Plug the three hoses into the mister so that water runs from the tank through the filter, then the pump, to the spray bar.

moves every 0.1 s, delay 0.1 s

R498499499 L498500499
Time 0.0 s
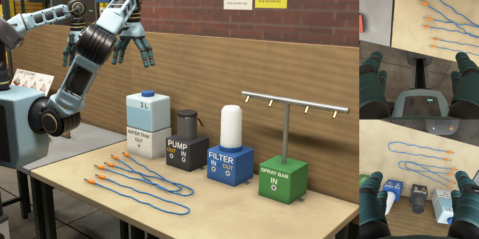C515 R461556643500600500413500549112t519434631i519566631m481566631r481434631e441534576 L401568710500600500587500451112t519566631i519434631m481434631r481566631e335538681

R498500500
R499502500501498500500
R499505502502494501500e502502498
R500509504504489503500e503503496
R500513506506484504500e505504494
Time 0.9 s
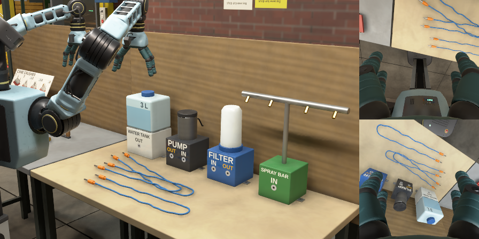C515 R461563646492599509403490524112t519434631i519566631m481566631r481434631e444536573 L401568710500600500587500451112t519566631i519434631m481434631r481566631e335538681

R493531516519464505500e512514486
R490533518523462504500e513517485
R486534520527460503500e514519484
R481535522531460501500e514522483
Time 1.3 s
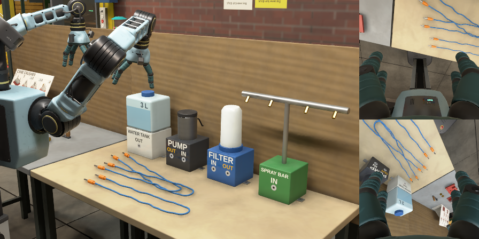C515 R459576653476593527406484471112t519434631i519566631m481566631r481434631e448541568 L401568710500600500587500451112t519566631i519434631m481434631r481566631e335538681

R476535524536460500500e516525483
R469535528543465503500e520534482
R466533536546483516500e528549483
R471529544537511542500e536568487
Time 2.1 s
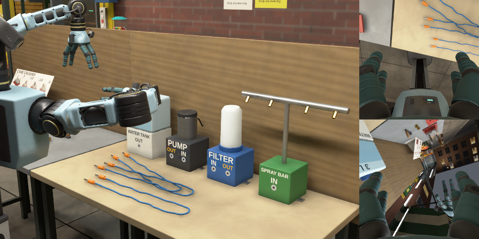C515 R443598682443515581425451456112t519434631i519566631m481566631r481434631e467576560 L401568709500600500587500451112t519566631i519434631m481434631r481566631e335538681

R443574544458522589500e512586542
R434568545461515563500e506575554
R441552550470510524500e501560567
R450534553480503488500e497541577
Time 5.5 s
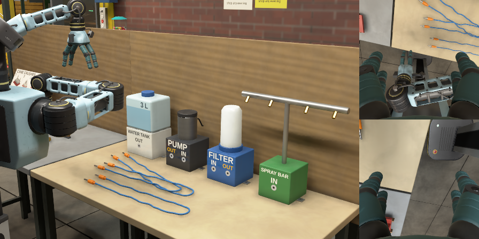C515 R369636685500600500454500411112t519434631i519566631m481566631r481434631e439588654 L401568710500600500587500451112t519566631i519434631m481434631r481566631e335539680

B529489486
B538485482
R504501501 B544481478
R502500499 B548479476
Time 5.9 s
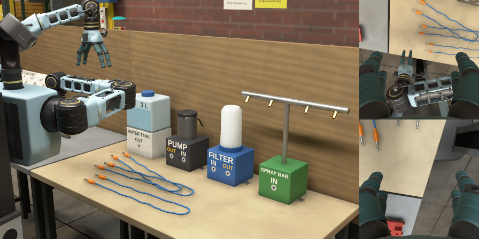C515 R384636693500600500450500414112t519434631i519566631m481566631r481434631e450589658 L417568717500600500585500447112t519566631i519434631m481434631r481566631e348539689

B548480476
B546481477
B542482479
B536485482
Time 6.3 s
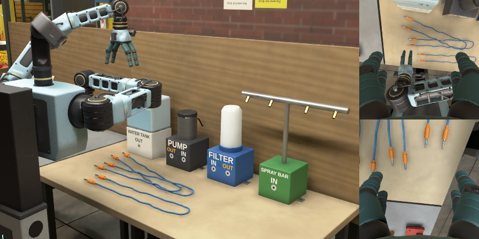C515 R409636703500600500443500417112t519434631i519566631m481566631r481434631e471588664 L444568725500600500581500441112t519566631i519434631m481434631r481566631e371539702

B526489486
B516494492
hold
hold
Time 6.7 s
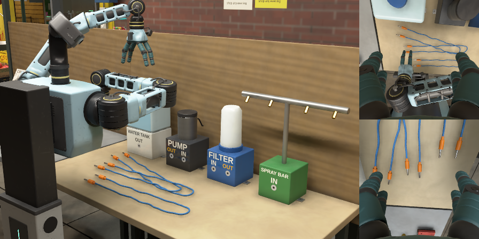C515 R422637708499600500441500420112t519434631i519566631m481566631r481434631e484588667 L457568728499600500579500439112t519566631i519434631m481434631r481566631e386538709

hold
hold
hold
hold
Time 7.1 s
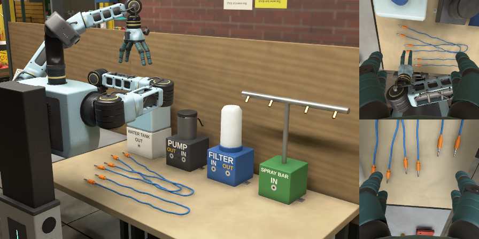C515 R420636708500600500441500419112t519434631i519566631m481566631r481434631e484588667 L455567728500600500579500439112t519566631i519434631m481434631r481566631e386539709

hold
hold
hold
hold
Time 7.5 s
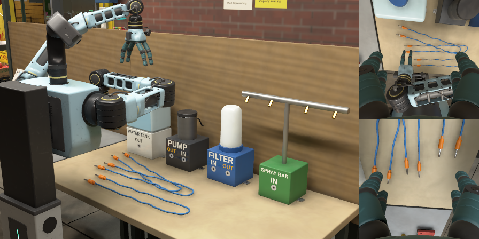C515 R420636708500600500441500419112t519434631i519566631m481566631r481434631e484588667 L456568728500600500579500439112t519566631i519434631m481434631r481566631e386539709

hold
R500501499t500502500i500498500m500498500r500502500
R500503499t500512500i500488500m500488500r500512500
R499507499
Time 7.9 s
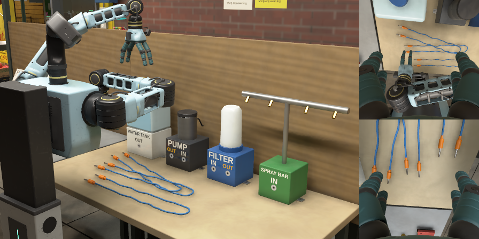C515 R420637708500600500441500419112t519435631i519565631m481565631r481435631e484589667 L456568728500600500579500439112t519566631i519434631m481434631r481566631e386539709

R499511499t500511500i500489500m500489500r500511500
R500515499t500511499i500490499m500490499r500510499
R500518499t500511500i500489500m500489500r500511500
R500520499t500511500i500489500m500489500r500511500
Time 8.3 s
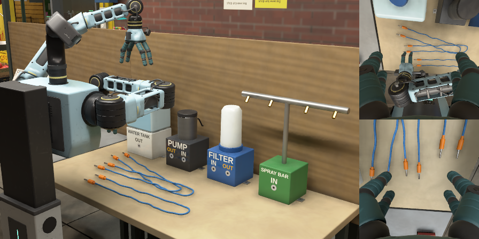C515 R421641708500600500441500419084t519451631i519551631m481551631r481449631e484590667 L456568728500600500579500439112t519566631i519434631m481434631r481566631e386539709

R500520499t500512500i500488500m500488500r500512500
R500520499499500499500t500512500i500489500m500489500r500511500
R499519500t500512500i500489500m500489500r500511500
R499520500t500512500i500488500m500488500r500512500
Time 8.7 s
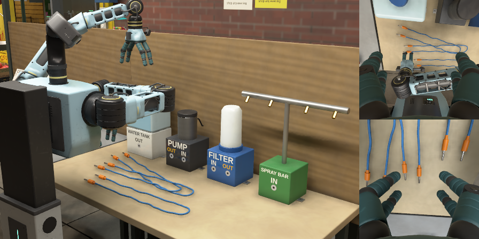C515 R421648708501600499441500419057t519465631i519538631m481538631r481462631e484594667 L456568728500600500579500439112t519566631i519434631m481434631r481566631e386539709

R499520499500501499500t500511500i500488500m500488500r500512500
R500520499t500505500i500489500m500489500r500511500
R500519499499500499500t500504500i500494500m500494500r500506500
R500519500499500499500t500504499i500495499m500495499r500505499
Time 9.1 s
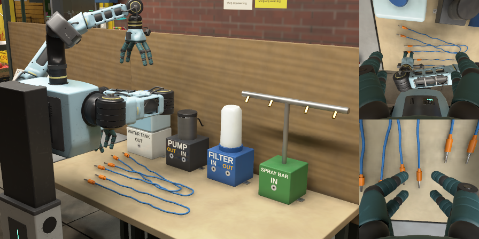C515 R421656708501600499440500420034t519476631i519526631m481526631r481474631e484597667 L456568728500600500579500439112t519566631i519434631m481434631r481566631e386539709

R500519500499500499500t500513496i500483494m500483494r500517494
R500519499t500501500i500498500m500498500r500502500
R500518499500500499500t500497501
R499514499500500498500
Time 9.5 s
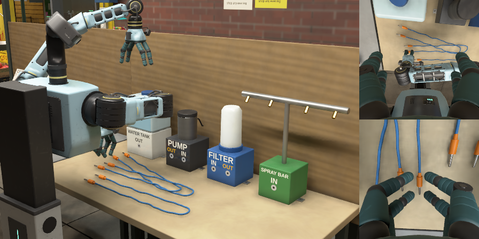C515 R421663708503600497440499420018t519482630i519517629m481517629r481483629e483601667 L456568728500600500579500439112t519566631i519434631m481434631r481566631e386539709

R499511499i500504501m500504501r500496501
Rt500499500
hold
R500500499499500500500
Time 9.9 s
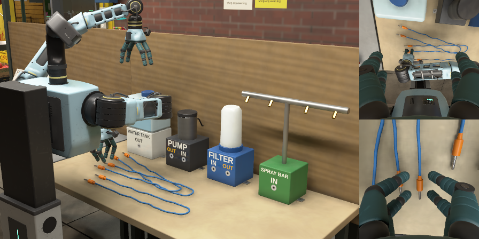C515 R421667708504600497440500420029t519477631i519522631m481522631r481478631e481602668 L456568728500600500579500439112t519566631i519434631m481434631r481566631e386539709

hold
hold
hold
R499507499501501499500
R499515499t500504500i500496500m500496500r500504500e498502501
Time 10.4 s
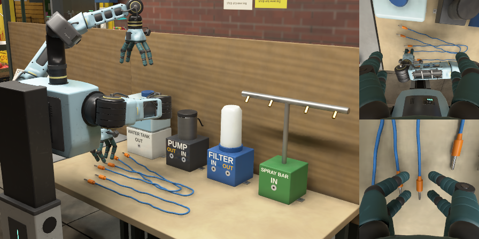C515 R421667708504600496440499420029t519477631i519522631m481522631r481478631e481602668 L456568728500600500579500439112t519566631i519434631m481434631r481566631e386539709

R500523499t500510497i500485495m500485495r500515495e495507502
R500526499t500504500i500497500m500497500r500503500
R500523499t500512496i500482493m500482493r500518493
R500517499t500497502i500505502m500505502r500496502
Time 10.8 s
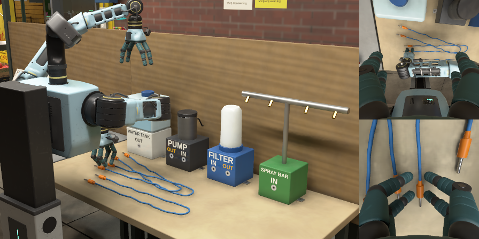C515 R421674708505600497440500420014t519484630i519514629m481514629r481486629e480605668 L456568728500600500579500439112t519566631i519434631m481434631r481566631e386539709

R499509499i500505502m500505502r500495502
Rt500500502i500502503m500506503r500494503
Ri500499501
Rt500505500
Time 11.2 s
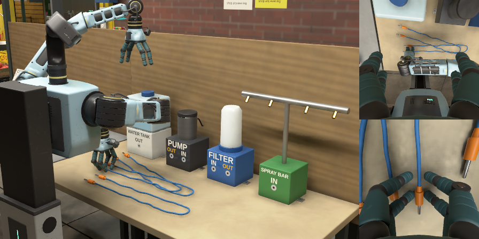C515 R421678708505600497440500420017t519483631i519516631m481515630r481485630e480607668 L456568728500600500579500439112t519566631i519434631m481434631r481566631e386539709

R500502500499500499500t500505500i500496500
Rt500505500i500496500
Rt500505500
R499502499t500505500i500496500
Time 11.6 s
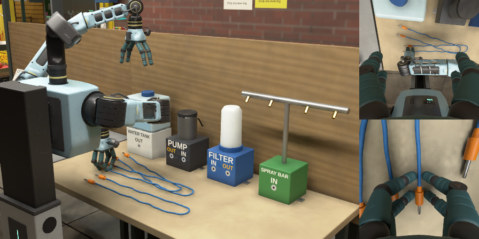C515 R421678708505600497440500420005t519490631i519511631m481516630r481485630e480607668 L456568728500600500579500439112t519566631i519434631m481434631r481566631e386539709

Rt500505500i500495500
Rt500506500
Rt500507499i500494499
Rt500504498i500496498m500500501r500500501
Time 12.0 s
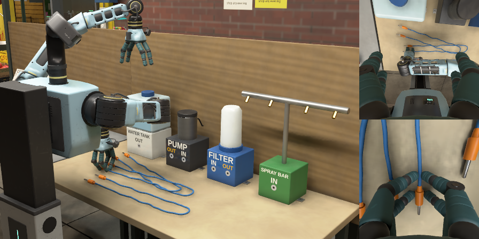C515 R421678708505600497440500420002t519492632i519511632m481516630r481485630e480607668 L456568728500600500579500439112t519566631i519434631m481434631r481566631e386539709

Rt500518490i500474486m500478490r500522490
Rt500531478i500457466m500460473r500540473
Rt500539468i500450449m500453458r500547457
Rr500546458
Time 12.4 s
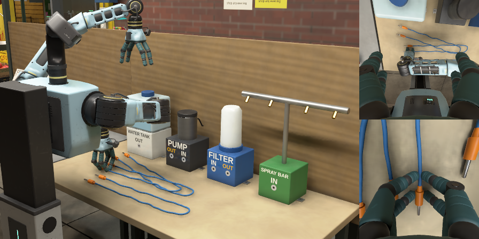C515 R421678708505600497440500420002t519493632i519511632m481513630r481487630e480607668 L456568728500600500579500439112t519566631i519434631m481434631r481566631e386539709

hold
Rr500545459
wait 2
R500495499
R500487499
R500472499
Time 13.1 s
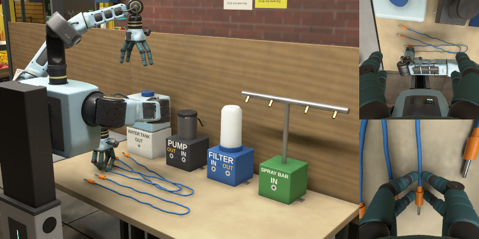C515 R421678708505600496440500420001t519493632i519510632m481513630r481488630e479607668 L456568728500600500579500439112t519566631i519434631m481434631r481566631e386539709

R502460498500501500500
R510457493500505500500
R522462487500510500500
R538475479500517500500
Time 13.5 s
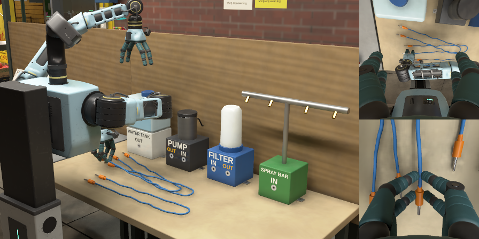C515 R422666707505600496438500421001t519493632i519510632m481513630r481488630e482601667 L455568728500600500579500439112t519566631i519434631m481434631r481566631e386539709

R551487471500522500500e543491461
R561495466500526500500e546494450
R565498464499528500500e544496442
R566499463499529500500e539498436
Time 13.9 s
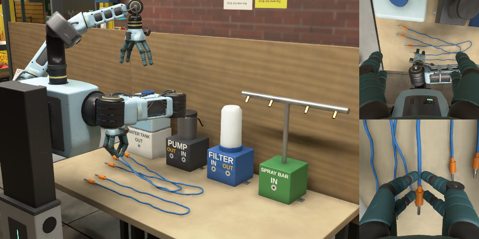C515 R439659699504600496421501439001t519493632i519510632m481513630r481488630e497598655 L456568728500600500579500439112t519566631i519434631m481434631r481566631e386539709

R565500463499529499500e533495433
R565500463499529499500
R565500464499529499500
R565500463499529500500
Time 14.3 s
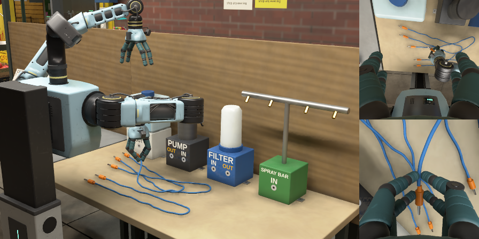C515 R463659686502600495404500471001t518493632i519510632m481513630r481488630e510596631 L456568728500600500579500439112t519566631i519434631m481434631r481566631e386539709

R566500463499529499500
R565499463499529499500
R565499463499529499500
R565500463499529499500
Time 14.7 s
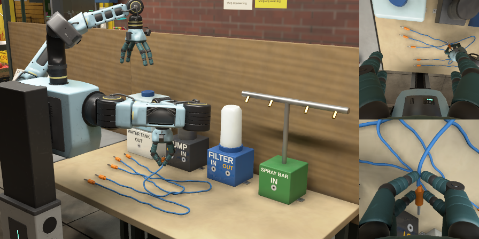C515 R487659674500600495400500506001t518493632i519510632m481513630r481488630e513596606 L456568728500600500579500439112t519566631i519434631m481434631r481566631e386539709

R565501462499529499500
R564504462500528499500
R563509463500528499500
R558517467500526499500
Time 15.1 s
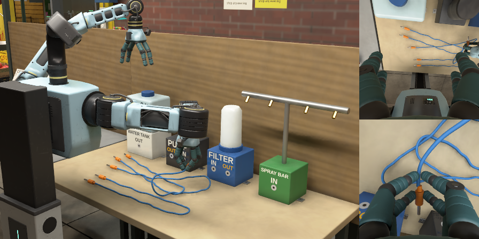C515 R510659661497600495409500541001t518493632i519510632m481513630r481488630e509595588 L456568728500600500579500439112t519566631i519434631m481434631r481566631e386539709

R550523472499522499500
R535519481499515499500
R521510489500509499500
R509503495
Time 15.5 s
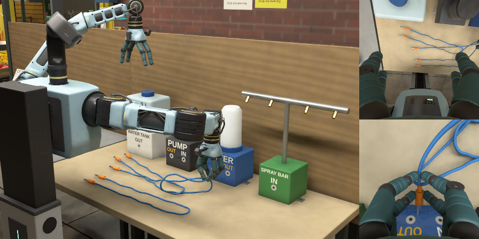C515 R529666651496600496424499565001t518493632i519510632m481513630r481488630e507595583 L456568728500600500579500439112t519566631i519434631m481434631r481566631e386539709

R503500498500502499500
hold
hold
hold
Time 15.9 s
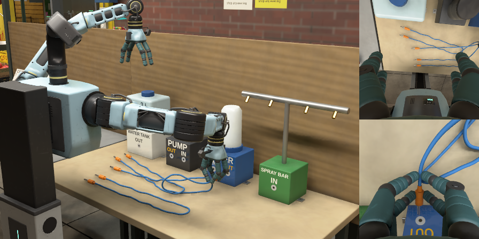C515 R532667650496600496426500568001t518493632i519510632m481513630r481488630e507595582 L456568728500600500579500439112t519566631i519434631m481434631r481566631e386539709

hold
R498499500
hold
R498499500
R498499500
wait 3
R502501505
R505502510
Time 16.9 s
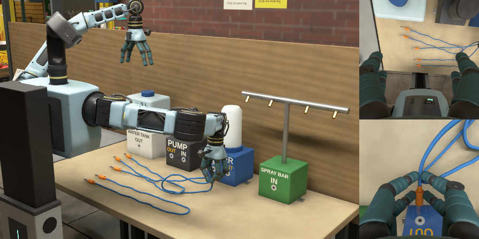C515 R532667650496600496426500568001t518493632i519510632m481513630r481488630e507595582 L456568728500600500579500439112t519566631i519434631m481434631r481566631e386539709

R507502512e507500515
R507501511e506498514
R507499509
R507498508501500499500
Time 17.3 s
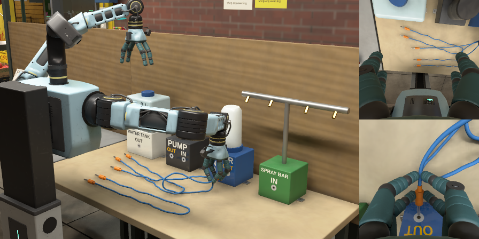C515 R534668654496600496426500568001t518493632i519510632m481513630r481488630e509595587 L456568728500600500579500439112t519566631i519434631m481434631r481566631e386539709

R508498508502500498500
R509498509503500497500
R509499510503500497500
R511499512503500496500
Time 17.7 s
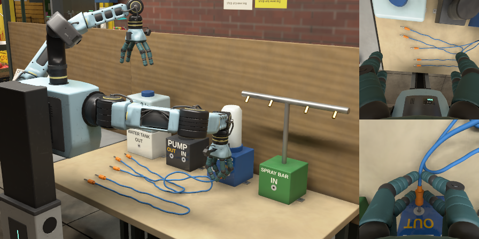C515 R537668657497600497426500568001t518493632i519510632m481513630r481488630e510595589 L456568728500600500579500439112t519566631i519434631m481434631r481566631e386539709

R512499514
R513498515
R513499515
hold
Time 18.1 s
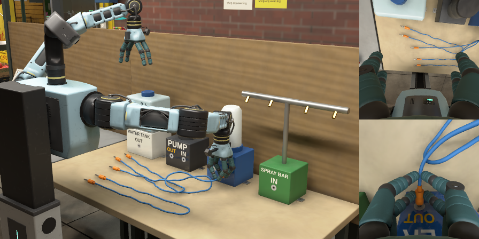C515 R540668659500600499426500567001t518493632i519510632m481513630r481488630e511596592 L455567727500600500579500438112t519566631i519434631m481434631r481566631e386539709

R503499505
R500499501
R498499499
R497499499
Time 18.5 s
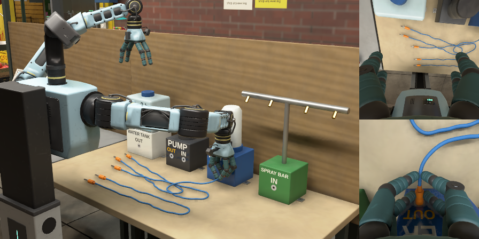C515 R540668660500600499426500567001t518493632i519510632m481513630r481488630e511596593 L455567727500600500579500439112t519566631i519434631m481434631r481566631e386539709

R497499499
hold
hold
hold
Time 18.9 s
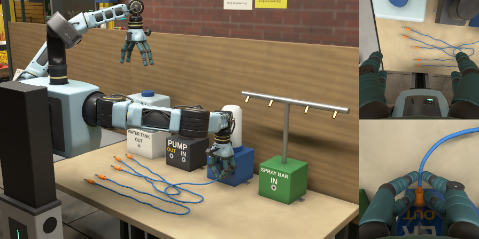C515 R540668660500600499426501567001t518493632i519510632m481513630r481488630e510596591 L456568728500600500579500439112t519566631i519434631m481434631r481566631e386539709

hold
Rt500535472i500453456m500457464r500542464
Rt500517487i500471480m500473484r500526484
Rt500494498i500500497m500499499r500500499
Rt500485499i500512499m500510501r500489501
Rt500484500i500516500m500511501r500489501
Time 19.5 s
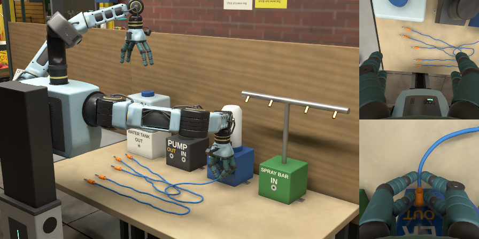C515 R540668660500600500426500567002t518491631i519509630m481513630r481487630e510596591 L456568728500600500579500439112t519566631i519434631m481434631r481566631e386539709

Ri500516501m500511501r500489501
Rt500496501i500507501m500505501r500495501
Ri500501500m500501500r500499500
R497497499i500498500m500499500r500501500
